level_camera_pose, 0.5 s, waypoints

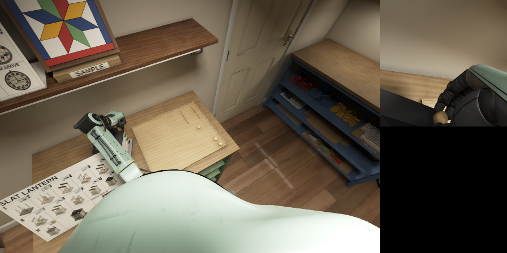R -401 748 482, -1 100 0, 13 0 99, 15, tips 19 39 148, 31 73 149, 8 73 149, -13 52 67. Base. Camera 936, 0 83 55, 100 0 0
R400687370499600500513500599015t500500500i500500500m500500500r500500500 B500500500

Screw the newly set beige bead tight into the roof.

R399687370500600500578500562000t502511497i499495499m500495498
